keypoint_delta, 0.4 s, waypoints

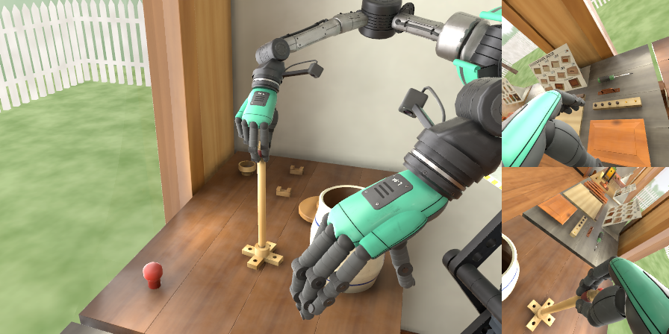R 25 381 876, 1 100 1, -34 2 -94, 6, tips 15 37 123, 23 54 124, 6 62 125, -10 43 56, -22 42 51. L 108 312 371, 0 100 0, 98 0 18, 96, tips 15 12 123, 21 -106 124, 4 -106 125, -13 -107 122, -28 -104 102. Base. Camera 652, 0 42 91, 100 1 0

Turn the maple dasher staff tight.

R499504502509501485494501511t500517493i499497499m500486494r500500500l501499500 L499500500500501501500501501 B500500500
